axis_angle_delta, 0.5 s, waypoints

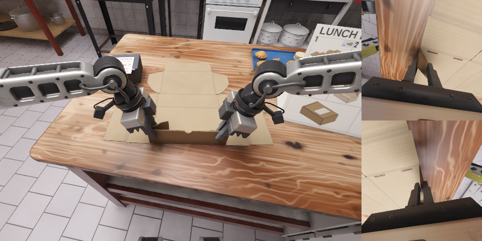R 393 -115 59, 0 31 -95, -100 1 0, 9. L 408 83 58, 0 -30 -95, 100 0 0, 27. Base. Head 0 52. Camera 115 0 472, 62 0 -78, 0 -100 0

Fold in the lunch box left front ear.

right position: 0.5 0.0 0.1; rotation: 0.44 -0.63 0.64 0.3; gripper: 4.1
left position: -1.4 -1.2 0.0; rotation: -0.98 0.11 0.18 0.2; gripper: 0.9
base: 0.0 0.0 0.0
head: 0.0 -0.1
